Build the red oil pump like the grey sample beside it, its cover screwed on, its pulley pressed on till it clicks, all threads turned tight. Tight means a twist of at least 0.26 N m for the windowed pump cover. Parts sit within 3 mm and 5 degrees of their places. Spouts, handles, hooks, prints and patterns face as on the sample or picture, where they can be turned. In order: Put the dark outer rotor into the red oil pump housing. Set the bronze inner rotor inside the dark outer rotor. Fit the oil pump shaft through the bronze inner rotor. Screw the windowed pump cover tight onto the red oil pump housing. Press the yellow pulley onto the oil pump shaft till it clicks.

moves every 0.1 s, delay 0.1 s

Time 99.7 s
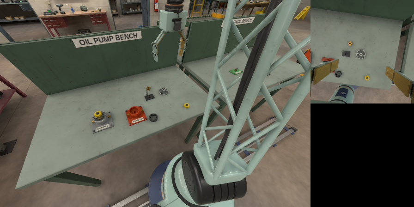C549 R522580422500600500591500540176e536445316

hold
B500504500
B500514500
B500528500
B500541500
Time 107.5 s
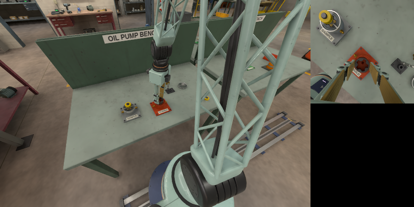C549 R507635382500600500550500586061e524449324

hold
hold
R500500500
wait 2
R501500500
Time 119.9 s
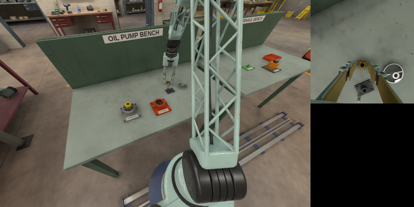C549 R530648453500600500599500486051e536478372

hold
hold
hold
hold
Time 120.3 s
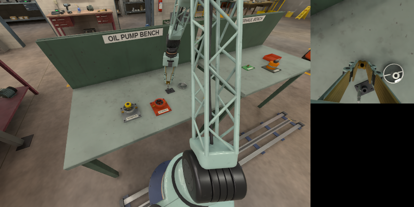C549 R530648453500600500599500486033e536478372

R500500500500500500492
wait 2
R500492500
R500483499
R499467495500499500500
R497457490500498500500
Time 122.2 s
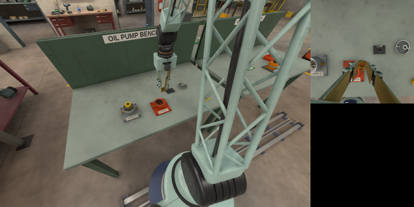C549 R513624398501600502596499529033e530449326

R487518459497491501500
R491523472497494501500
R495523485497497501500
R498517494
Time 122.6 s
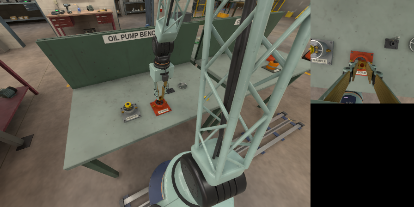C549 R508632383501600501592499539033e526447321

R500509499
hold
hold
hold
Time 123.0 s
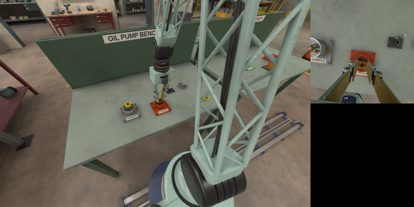C549 R508635382500600500592500540033e525449325

R500501500501499500500
R500503500
R499505500
R499505501
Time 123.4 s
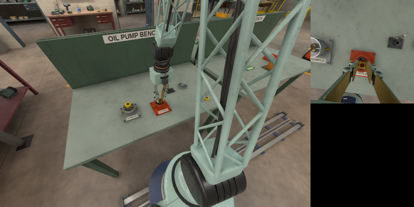C549 R508636382500600500591500541033e525449326

R500505501
R500505500
R500505500
R500505500
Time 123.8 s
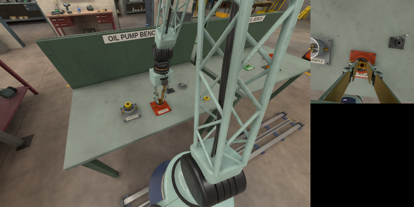C549 R508638383500600500591500541033e524450328

R500504500
hold
hold
hold
R500500500500500500510
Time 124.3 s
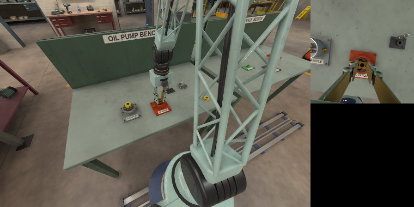C549 R508640383500600500591500541033e524451329

R500500500500500500505
hold
hold
hold
hold
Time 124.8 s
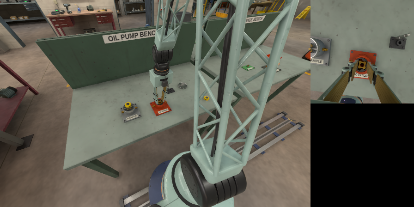C549 R508640383500600501591500541038e524451329

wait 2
R500494500
R501486501
R503474505500499500500
R505467512500498500496
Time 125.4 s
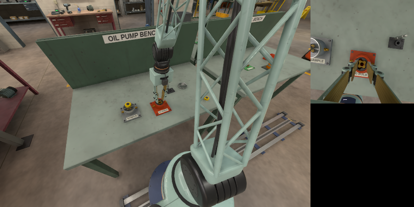C549 R508636383500600501591500541038e525450327

R510467524499496500500
R515474535499494500500
R519485544499492500500
R520492547500491499500
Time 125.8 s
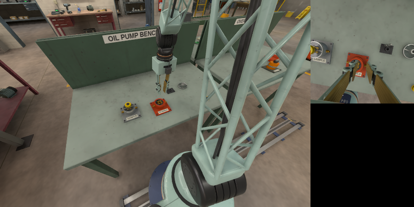C549 R513624394499600500588501547034e529447321

R521498549501491499500
R521501548501492499500
R521503547501492499500
R519505545502492499500
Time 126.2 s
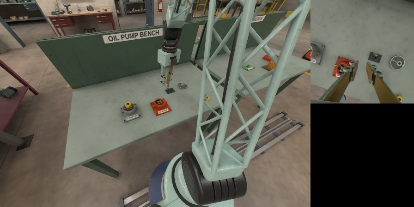C549 R521623413499600499582502557034e533451332

R516507538502493499500
R513509529502495499500
R508511519502497499500
R504510510502498499500
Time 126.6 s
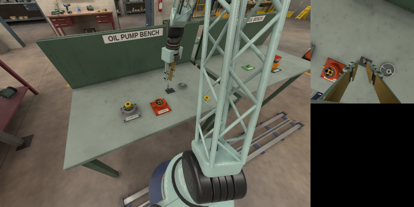C549 R527626427499600498577502564034e535457344

R501506503
hold
hold
R500500500
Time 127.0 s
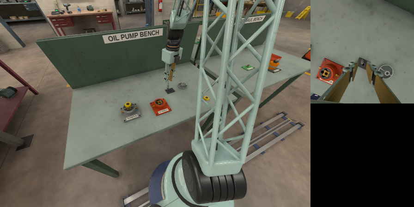C549 R527628429500600500576500565034e535459347

R500502500
R500508500
R499516500
R499524500
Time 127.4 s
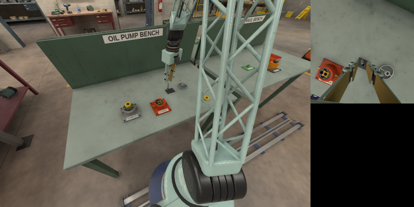C549 R527630429500600500576500565034e535459347

R500528500
R500525500
R500516500
R500507500
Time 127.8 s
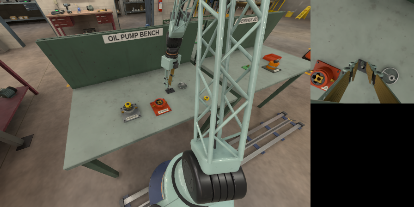C549 R527639429500600500576500565034e535464354

hold
hold
hold
R500500500500500500466
hold
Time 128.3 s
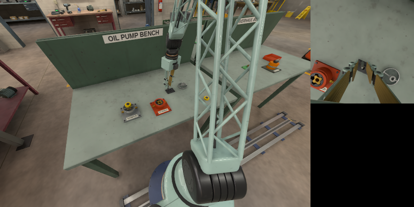C549 R527641429500600500576500565034e534464355

hold
hold
hold
hold
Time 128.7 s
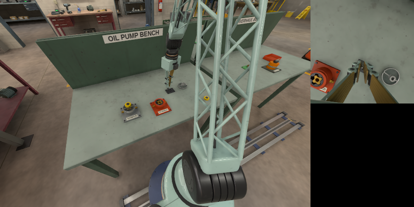C549 R527641429500600500576500565011e534464355

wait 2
R500493500
R500485499
R499473496
R496466491
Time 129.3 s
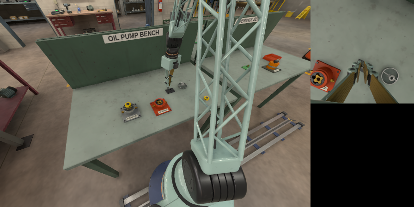C549 R527638429500600500576500565011e535463353

R490467477500499500500
R485475464
R482486455499498500500
R480492452
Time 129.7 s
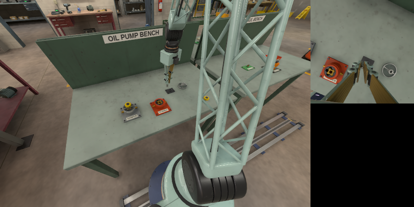C549 R524626420500600502575499566011e534455339

R480498451498498500500
R480500451498498500500
R481502453498498501500
R481504455498498501500
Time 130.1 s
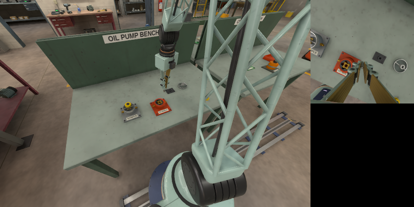C549 R516624400501600502573498568011e530448325

R484507462498498501500
R488509470
R493511482
R496510491
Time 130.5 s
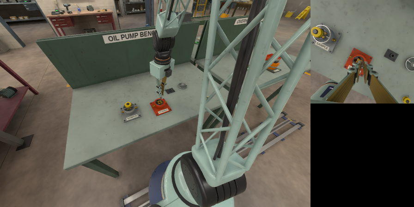C549 R509626385501600502572498570011e528446317

R498507497498500501500
hold
hold
hold
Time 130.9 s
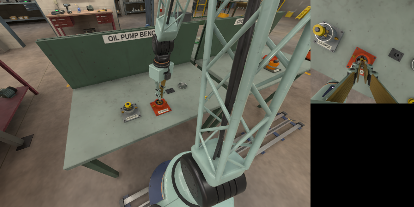C549 R508629382500600500572500570011e527446319

R500501500
R500503500
R500505500
R500506500
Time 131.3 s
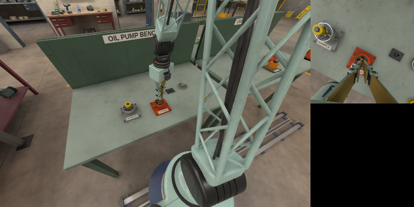C549 R508630382500600500572500570011e527447320

R500506500
R500506500
R500506500
R500506500
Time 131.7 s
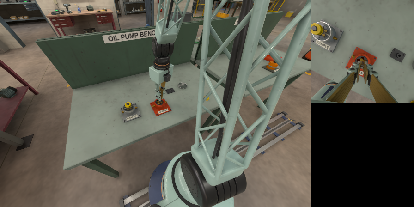C549 R508633382500600500572500570011e526448322

R500506500
R500505501
R500505501
R500506500500499500500
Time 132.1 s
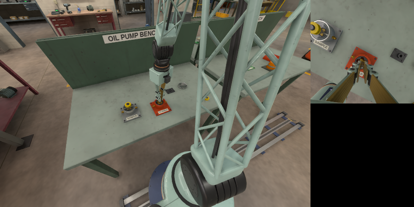C549 R508635382500600500572500570011e525449324

R500506500
R500506500
R500506500
R500506500
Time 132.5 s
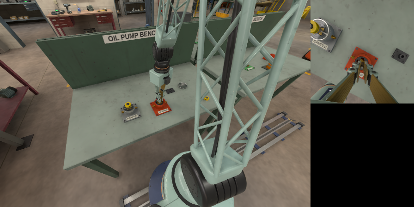C549 R508638382500600500571500570011e525450327

R500504500500499500500
R500502500500499500500
hold
hold
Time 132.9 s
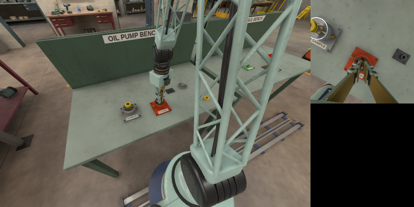C549 R508639382500600500571500571011e524451328

R500500500500500500517
hold
hold
hold
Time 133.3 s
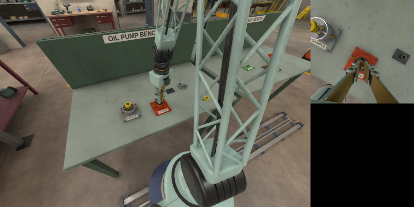C549 R508639382500600500571500571018e524451328

hold
hold
hold
hold
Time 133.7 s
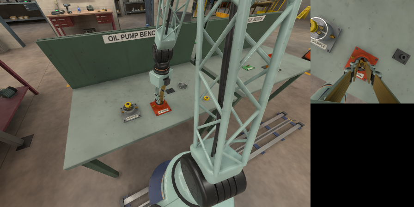C549 R508639382500600500571500571028e524451328

hold
hold
R500492500
R501483501
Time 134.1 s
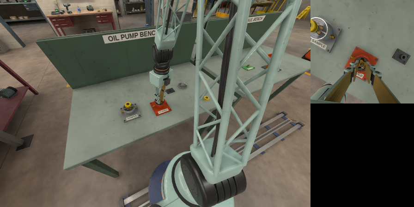C549 R508639382500600500571500571028e524451328

R504470504500498500500
R509465511500495500518
R520471522500489500500
R531484533500483500500
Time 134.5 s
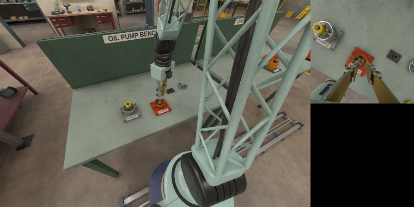C549 R511627385500600501567500574033e528447320

R537495540499480500500
R538498540500479499500
R537500541501480498500
R538501540501480498500
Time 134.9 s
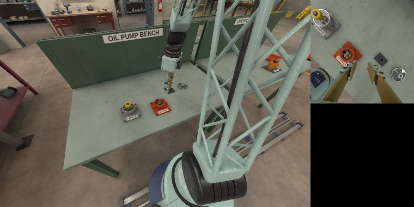C549 R525624400498600499543501590046e535448325

R538501541501480498500
R538501541501479498500
R537501540502479498500
R538502540502480499500
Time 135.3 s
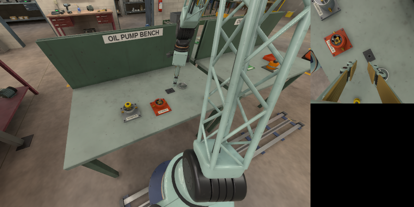C549 R540624417499600499516502599046e541453336

R538502540502480499500
R538504540502480498500
R536512539502480498500
R533521536502482498500
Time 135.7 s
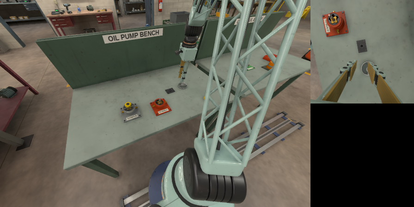C549 R555625433499600499487501599046e549459347

R525530527502487499500
R515532517502492499500
R508527508
R503519503
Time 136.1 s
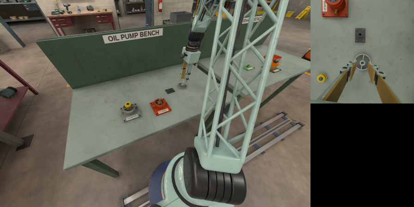C549 R563636443499600499471501596046e554468360

R501509500
hold
hold
hold
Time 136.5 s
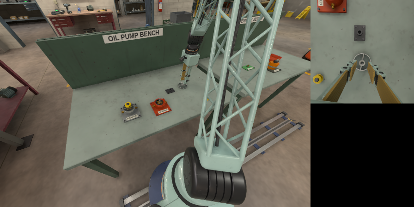C549 R564639443500600500471500596046e555470362

R500506500
R500511499
R499516499
R499517500
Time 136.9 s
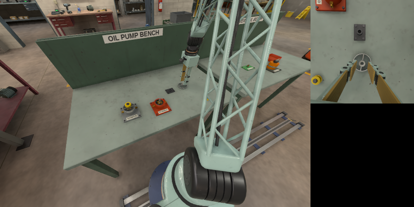C549 R564642443500600500471500596046e555470363

R500515501
R501511500
R500504499
R500501500
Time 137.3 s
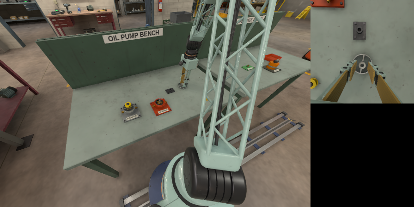C549 R564648443500600500471500596046e555473367

hold
hold
R500500500500500500472
hold
hold
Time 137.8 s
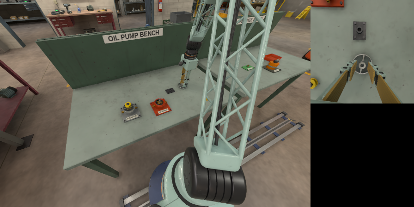C549 R564648443500600500471500596046e555473367

hold
hold
hold
hold
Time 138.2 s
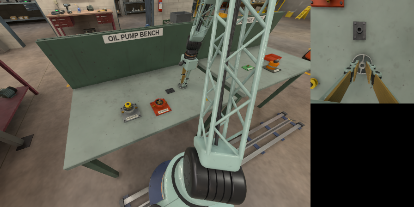C549 R564648443500600500471500596028e555473367

hold
R500492500
R499483500500499500500
R498468498500498500500
R495459495499497500500
R489452488499493500500
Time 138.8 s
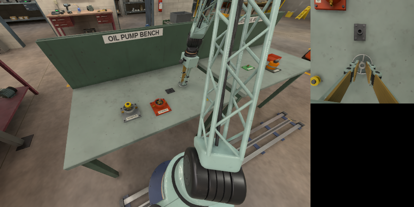C549 R563641443500600501470499595028e555470363

R483454481499488500500
R477465474499484500500
R474477471499481500500
R472490470499480500500
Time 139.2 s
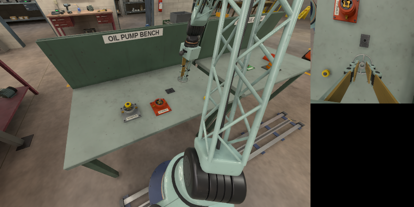C549 R557623436500600501455499590028e550459348

R472496469499480501500
R472500469498480501500
R472500469498480501500
R471500470498480501500
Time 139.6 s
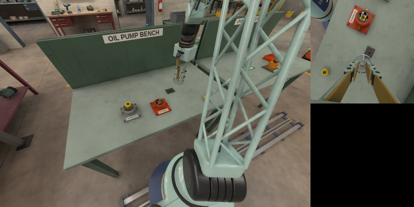C549 R546621423501600501432499573028e544454338

R471500469499480501500
R472500469499480501500
R472500468499480501500
R472500470499480501500
